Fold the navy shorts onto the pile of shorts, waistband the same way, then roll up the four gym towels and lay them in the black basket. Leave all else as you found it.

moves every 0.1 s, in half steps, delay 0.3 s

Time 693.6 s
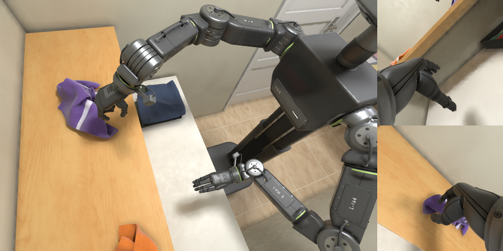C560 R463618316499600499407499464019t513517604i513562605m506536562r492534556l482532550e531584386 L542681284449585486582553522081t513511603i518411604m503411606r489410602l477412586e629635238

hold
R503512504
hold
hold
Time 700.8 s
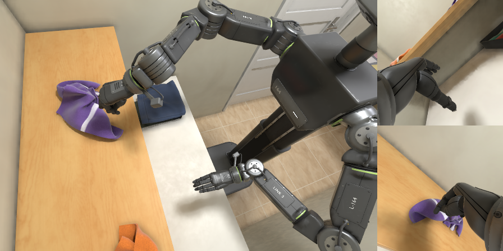C560 R463616318478597494406477474000t508544599i516534600m505539561r491534551l482534546e530583395 L542681284449585486582553522081t513511603i518411604m503411606r489410602l477412586e629635238

R519544481498540512500r500500502l501500501e511514438
R518536485499534510500r500500502e514504443
R515528490499528510500l500500501e512502448
R511518494l500500501e508502460
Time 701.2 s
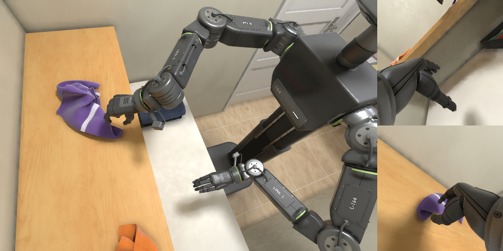C560 R465624315470596500405470496019t512517604i513562606m505537562r492534553l481534548e531586389 L542681284449585486582553522081t513511603i518411604m503411606r489410602l477412586e629635238

R506510499501510504500r500500501
hold
R503500504500502500500
Rl500500501
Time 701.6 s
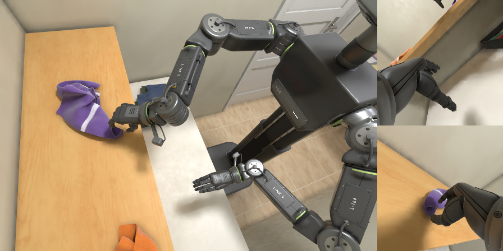C560 R467628313466594504407466510020t512517604i513562606m505536562r492534555l482533549e532587381 L543681284449585487582553522081t513511603i518411604m503411606r489410602l477412586e629635238

hold
Rt500502501i500496500
R501504504t500503500i500495499
R499508504t502517496i502481495m500500498r500500498l501500498e503496493
R499516504t500502500i500498500m500501500r500499500l501500500e503498491
R499520504t501512497i501489497m500500499r500500499l501500499e503500493
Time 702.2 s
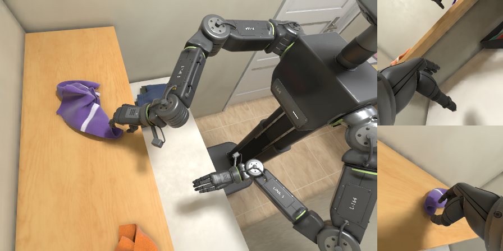C560 R467629313466594505407466512019t512517604i513562606m505536562r492534556l482533550e533587380 L543681284449585487582553522081t513511603i518411604m503411606r489410602l477412586e629635238

R499524504t499494502i499508502m500500501r500500501l500500501e503504491
R501526504e501512494
R501524504m500500501e501512492
R503522504
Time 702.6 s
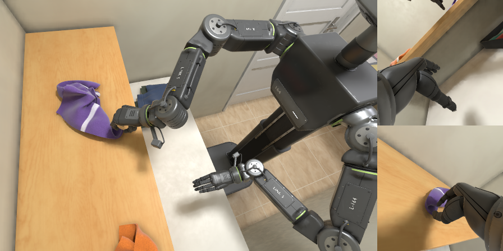C560 R466631313466594505407465512006t513526603i513552604m505537561r492533555l482533549e533586379 L543681284449585487582553522081t513511603i518411604m503411606r489410602l477412586e629635238

R503518504
R503512504
hold
hold
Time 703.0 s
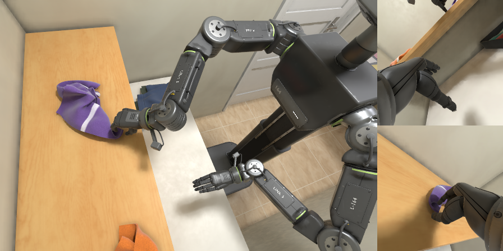C560 R466635313466594505407466512013t512521605i513558605m505537562r492534556l482533550e533588378 L542681284449585487582553522081t513511603i518411604m503411606r489410602l477412586e629635238

hold
Rt501504500i500498500
R501500504t500506500i500496500
Rt500506500i500496500
Rt500505500i500495500
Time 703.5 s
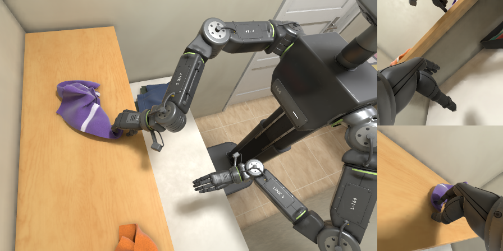C560 R466637313466594505407466512013t512521605i513558605m505537562r492534556l482533550e533588378 L543681284449585487582553522081t513511603i518411604m503411606r489410602l477412586e629635238

Rt500505500i500495500
Rt500505500i500495500
Rt500505500i501495500
Rt500505500i501495500
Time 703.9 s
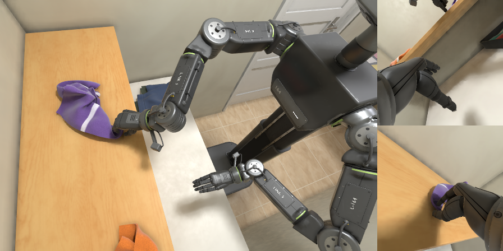C560 R466637313466594505407466512004t513528605i513553605m505537562r492534556l482533550e533589378 L542681284449585487582553522081t513511603i518411604m503411606r489410602l477412586e629635238

Rt500505500i501495500
Rt500506500i501494500
Rt500508499i501493499
R502500502i501492498
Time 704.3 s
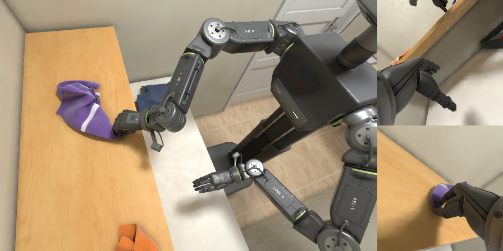C560 R466637314466594505407466512000t513533605i514548606m505537562r492534556l482533550e533589378 L543681284449585487582553522081t513511603i518411604m503411606r489410602l477412586e629635238

R500500502t500508498i501494498
R500502502t502525491i504479491m500500499r500500499l500500499
R501502504t505539479i507465479m500500497r500500497l500500498
R501502504t508547469i511457468
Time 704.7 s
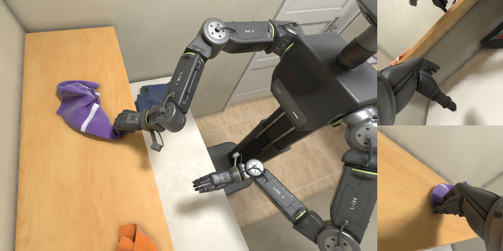C560 R466637313466594505407466512000t513534606i514547606m505537562r492534556l482533550e533589378 L543681284449585487582553522081t513511603i518411604m503411606r489410602l477412586e629635238

Rm500500497l501500498
Rm500500497r500500498l501501498
R501500504t512537473i510457468m500500498r500500498
R501500504m500500498r500500498l500500498
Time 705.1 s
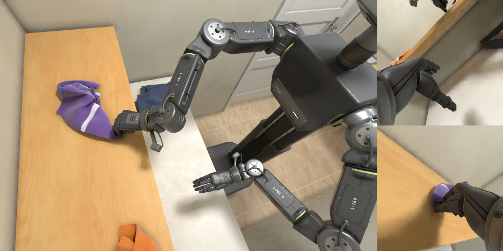C560 R466637313466594505407466512000t512540604i513547606m505537560r492534553l482533548e533589378 L543681284449585487582553522081t513511603i518411604m503411606r489410602l477412586e629635238

Rm500500498r500500498l500500498
Rm500500498r500500498
Ri509460469m500500498r500500498l500500498
Rt513530477i506477480r500501498
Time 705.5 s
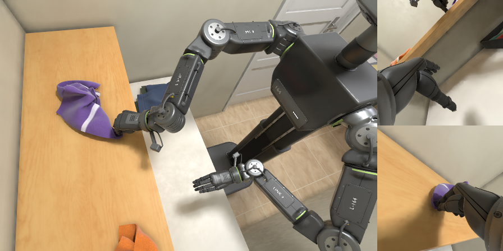C560 R465638313466594505407466512000t507544603i514546606m505539558r492534551l482534546e533589378 L543681284449585487582553522081t513511603i518411604m503411606r489410602l477412586e629635238

Rt512526480i503489490m500498500l500501498
Rt511525481i502490492
Ri502489490r500501499
Rt509525481m501498500
Ri504486486m500499500
